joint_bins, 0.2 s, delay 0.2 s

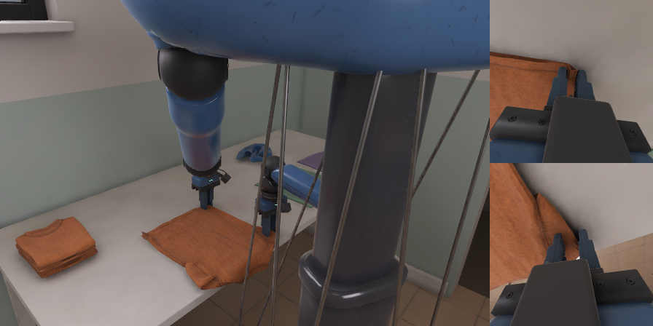R joints -23 -6 105 0 -99 10, 370 -92 818, -1 0 -100, 22 -98 0, 24. L joints -17 37 44 0 -81 42, 606 53 814, 0 1 -100, 42 -91 -1, 16. Torso joints 732. Base. Camera -504 365 1484, 85 -35 -40, -38 -93 2

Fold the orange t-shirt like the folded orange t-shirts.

128 128 128 128 129 128 64 128 128 128 128 128 128 43 128 128 128 128
